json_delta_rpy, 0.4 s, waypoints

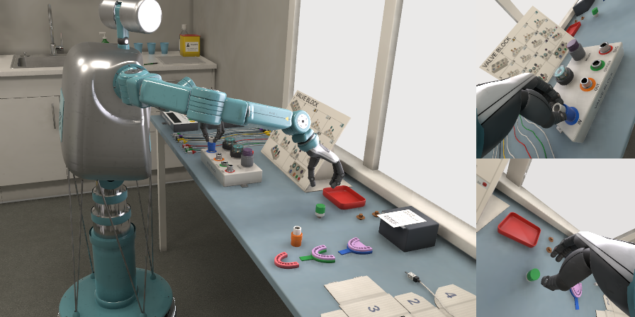R 578 -525 121, 0 0 -100, 95 -31 0, 44, tips 15 17 124, 24 76 125, 7 77 125. L 403 15 103, 2 -1 -100, -90 43 -3, 13, tips 14 -30 124, 23 -58 125, 5 -58 124. Base. Camera -184 -1689 716, 35 86 -36, 93 -37 3

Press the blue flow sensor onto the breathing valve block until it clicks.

{"right": {"position": {"x": 1.6, "y": -0.6, "z": -1.0}, "rotation": {"roll": 0.0, "pitch": 0.1, "yaw": 0.0}, "thumb": {"thumb_x": 0.1, "thumb_y": -0.2, "thumb_z": -0.2}, "index": {"index_x": 0.0, "index_y": 0.1, "index_z": 0.0}, "middle": {"middle_x": 0.4, "middle_y": -0.8, "middle_z": -0.6}}, "left": {"position": {"x": -1.4, "y": 0.1, "z": 0.3}, "rotation": {"roll": 0.9, "pitch": 1.2, "yaw": 0.0}, "grip": 0.00, "thumb": {"thumb_x": 3.7, "thumb_y": -31.7, "thumb_z": -12.9}, "index": {"index_x": -2.8, "index_y": 14.8, "index_z": -5.8}, "middle": {"middle_x": -0.1, "middle_y": 11.4, "middle_z": -5.8}}, "base": {"forward": 0.1, "left": 0.1, "turn_left": 0.0}}
